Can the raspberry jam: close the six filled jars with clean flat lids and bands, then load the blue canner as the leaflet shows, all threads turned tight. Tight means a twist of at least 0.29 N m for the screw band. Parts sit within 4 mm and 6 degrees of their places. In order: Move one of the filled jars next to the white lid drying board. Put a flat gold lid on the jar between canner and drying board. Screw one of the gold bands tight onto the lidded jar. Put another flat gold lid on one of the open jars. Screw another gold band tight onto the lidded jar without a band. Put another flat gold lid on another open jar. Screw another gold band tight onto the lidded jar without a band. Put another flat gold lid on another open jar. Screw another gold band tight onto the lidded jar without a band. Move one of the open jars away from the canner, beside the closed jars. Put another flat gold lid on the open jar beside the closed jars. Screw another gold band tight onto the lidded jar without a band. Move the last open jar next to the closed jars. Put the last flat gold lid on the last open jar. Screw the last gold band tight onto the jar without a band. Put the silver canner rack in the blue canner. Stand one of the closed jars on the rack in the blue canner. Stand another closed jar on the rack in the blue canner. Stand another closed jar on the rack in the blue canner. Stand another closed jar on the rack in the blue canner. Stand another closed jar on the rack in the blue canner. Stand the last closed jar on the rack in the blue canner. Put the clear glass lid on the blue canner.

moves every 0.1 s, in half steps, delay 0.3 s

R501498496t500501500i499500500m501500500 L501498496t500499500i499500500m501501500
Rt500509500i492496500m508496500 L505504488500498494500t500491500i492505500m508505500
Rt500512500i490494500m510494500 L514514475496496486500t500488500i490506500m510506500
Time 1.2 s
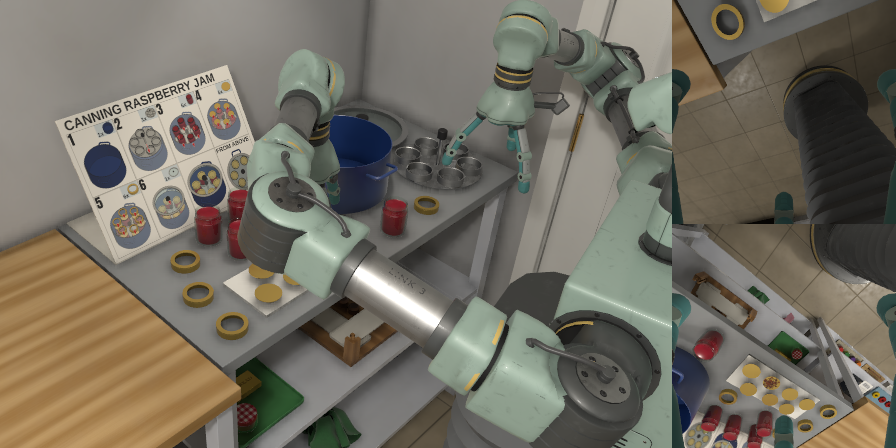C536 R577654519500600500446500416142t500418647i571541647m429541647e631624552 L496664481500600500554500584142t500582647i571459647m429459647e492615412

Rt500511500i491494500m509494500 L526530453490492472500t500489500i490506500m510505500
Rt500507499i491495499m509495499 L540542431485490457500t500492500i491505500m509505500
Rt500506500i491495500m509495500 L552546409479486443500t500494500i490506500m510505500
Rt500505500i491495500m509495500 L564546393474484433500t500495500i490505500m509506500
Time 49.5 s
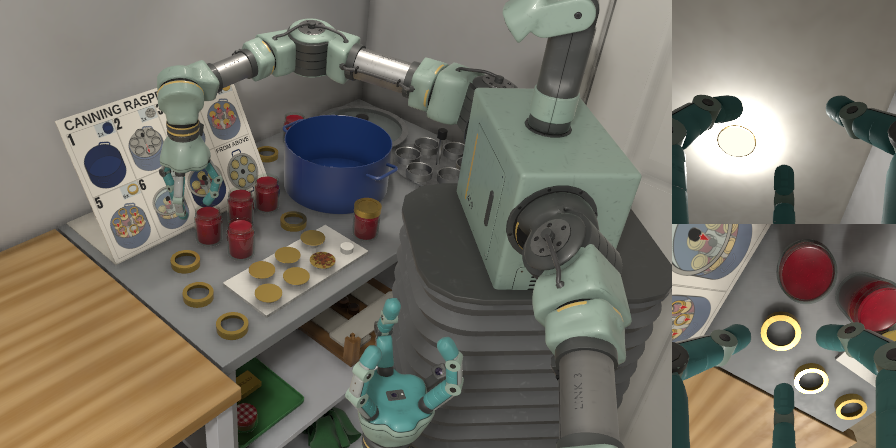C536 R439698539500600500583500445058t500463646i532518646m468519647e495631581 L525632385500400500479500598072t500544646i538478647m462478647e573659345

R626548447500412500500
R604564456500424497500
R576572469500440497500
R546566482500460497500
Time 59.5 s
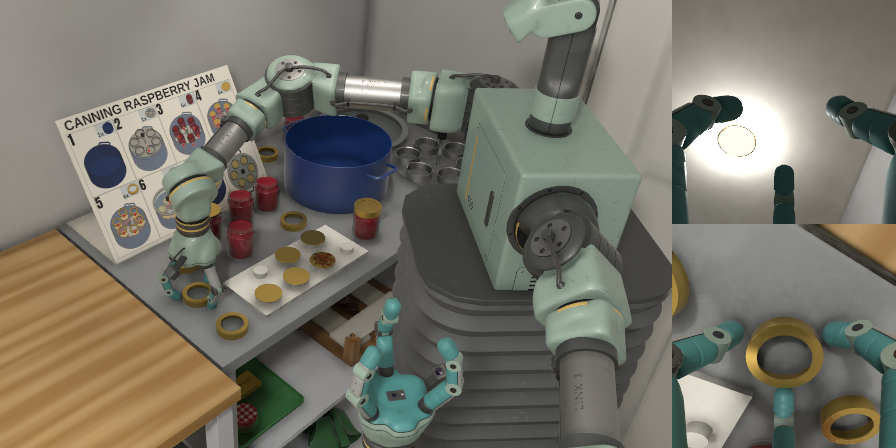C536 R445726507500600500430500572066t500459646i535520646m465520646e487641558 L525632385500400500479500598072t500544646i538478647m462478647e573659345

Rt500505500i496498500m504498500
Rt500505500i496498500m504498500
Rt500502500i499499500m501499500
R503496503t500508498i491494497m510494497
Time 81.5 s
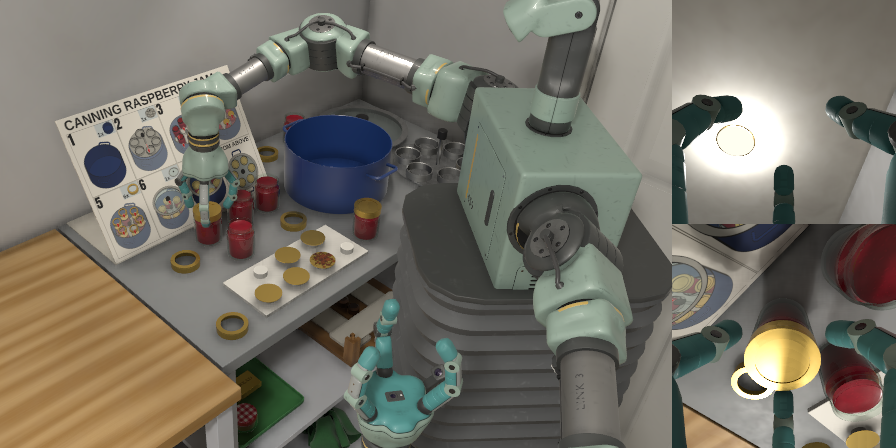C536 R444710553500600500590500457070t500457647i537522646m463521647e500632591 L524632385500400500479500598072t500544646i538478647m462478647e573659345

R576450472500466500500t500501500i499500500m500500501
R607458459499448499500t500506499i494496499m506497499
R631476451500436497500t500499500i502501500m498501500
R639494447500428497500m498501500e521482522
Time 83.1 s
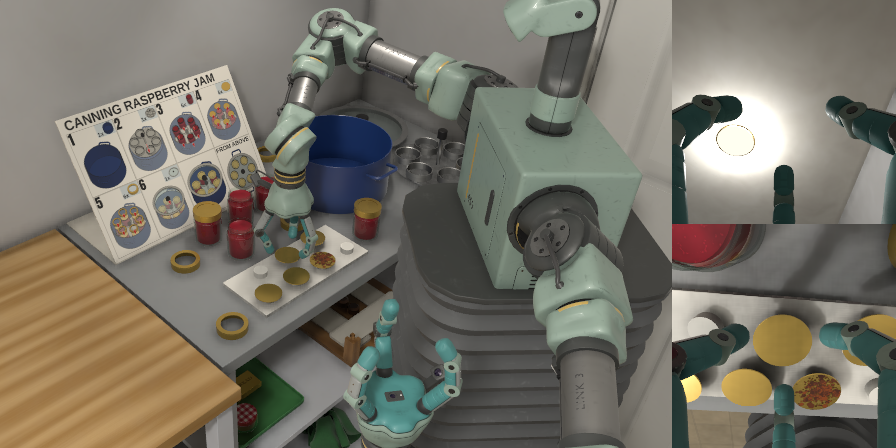C536 R487718536500600500593500537061t500462646i534519647m467519646e505632598 L524632385500400500479500598072t500544646i538478647m462478647e573659345

hold
R500498500
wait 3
R501510501
R501522501
R501526501
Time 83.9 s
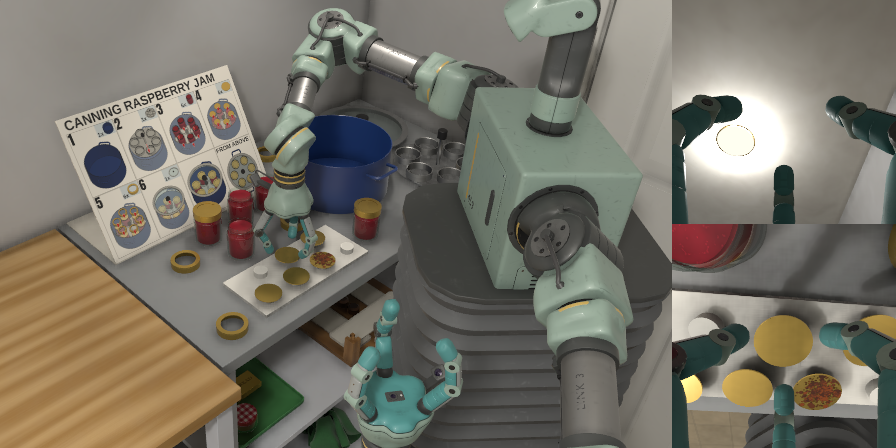C536 R486717535500600500593500537061t500462646i534519647m467519646e505632598 L524632385500400500479500598072t500544646i538478647m462478647e573659345

R501520501
R501514501
R503508503t500503500i496498500m503498500
Rt500504500m504498500
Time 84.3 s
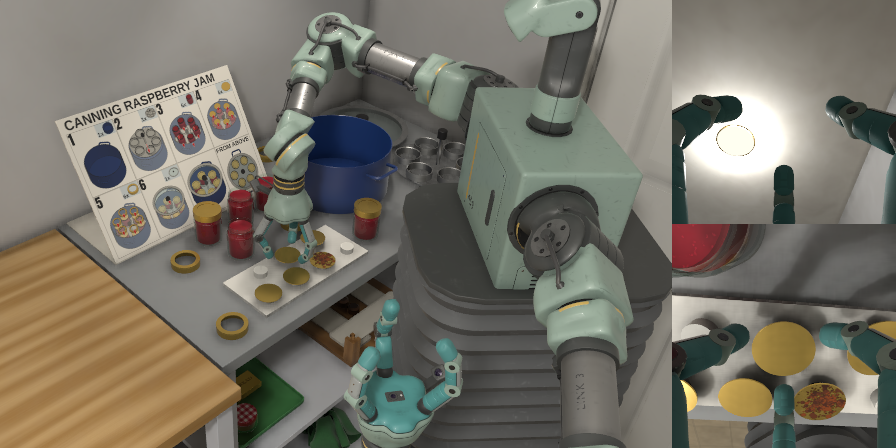C536 R486722535500600500593499537061t500462646i534519647m467519646e504634597 L524632385500400500479500598072t500544646i538478647m462478647e573659345

R501500501t500504500i496497500m504498500
Rt500504500i496497500m504498500
Rt500504500i496497500m504498500
Rt500499500i499500500m500499500
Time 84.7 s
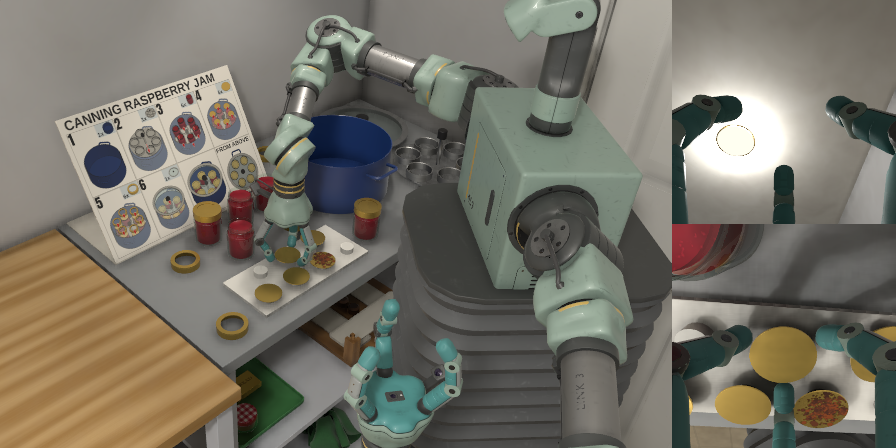C536 R486723536500600500593500537053t500466646i530517647m470517646e504635597 L524632385500400500479500598072t500544646i538478647m462478647e573659345

R503494500t500499500i498499499m501499499
R501480501500498500500t500501500
R499460501500494500500
R486432506500480500500i499500500m501500500
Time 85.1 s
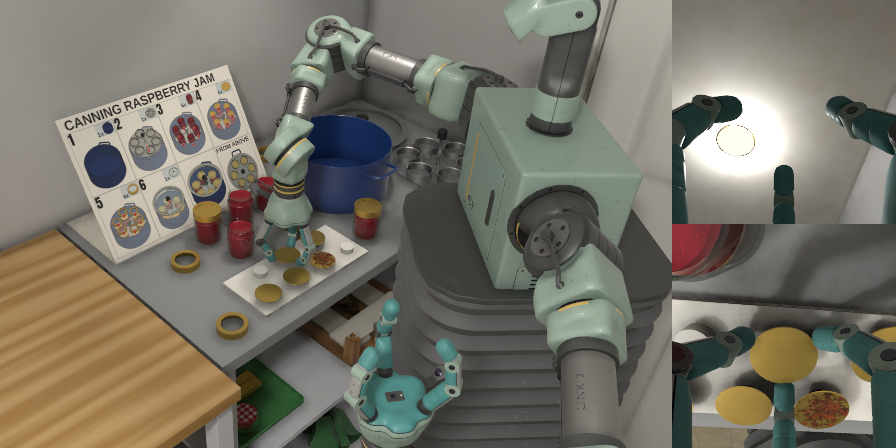C536 R486723535500600500593500537051t500466646i529516647m471517647e504635597 L524632385500400500479500598072t500544646i538478647m462478647e573659345

R469410510500464500500
R446392516500444500500i499499500
R429386519500430500500t500501500m502499500
R420390523500424500500
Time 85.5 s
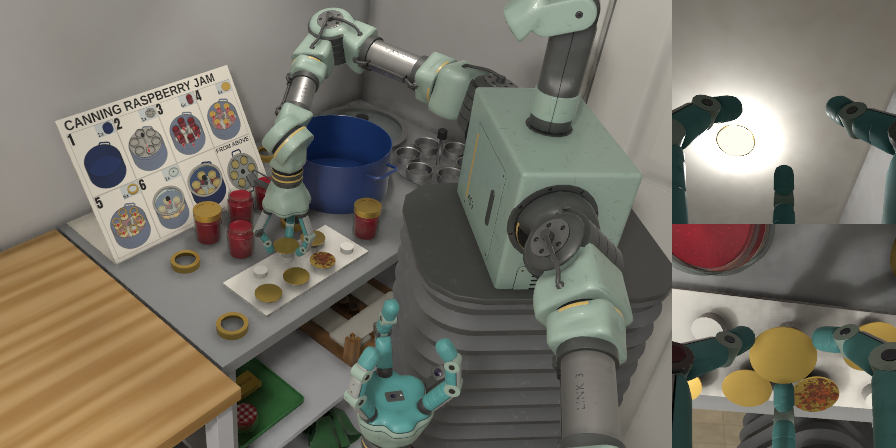C536 R484713536500600500588500547051t500467647i528517647m471517646e506628598 L524632385500400500479500598072t500544646i538478647m462478647e573659345

R420402523500430500500
R433426521500448500500m501499500
R448452515500466500500
R467480510500480500500
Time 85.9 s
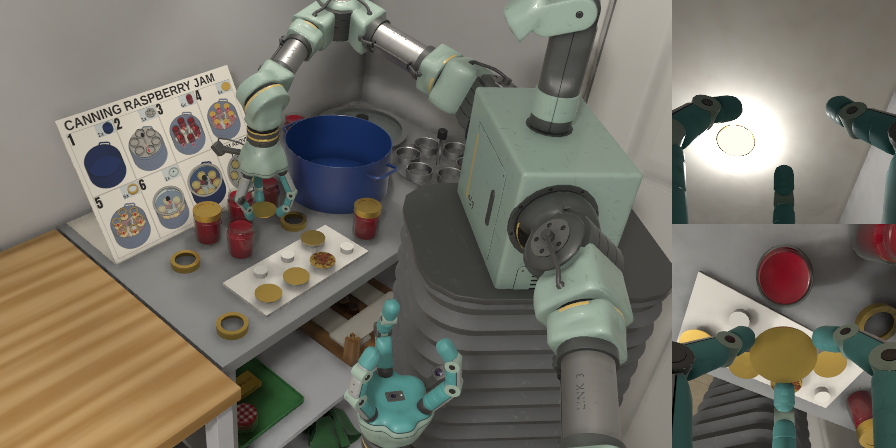C536 R470693540500600500561500580051t500466647i529516647m471517647e507616597 L524632385500400500479500598072t500544646i538478647m462478647e573659345

R481498507500488500500
hold
hold
hold
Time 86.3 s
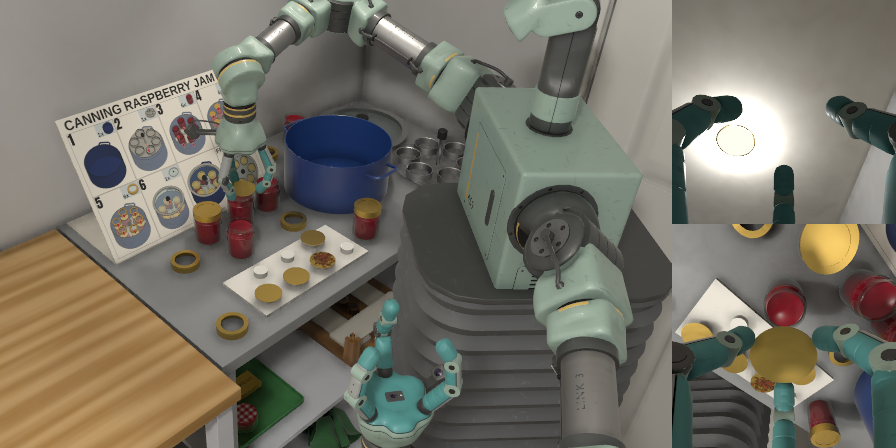C536 R462688542501600500546500589051t500467647i529516647m471517647e507613594 L524632385500400500479500598072t500544646i538478647m462478647e573659345

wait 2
R501510501
R500524503e494508495
R500546503
R501562501
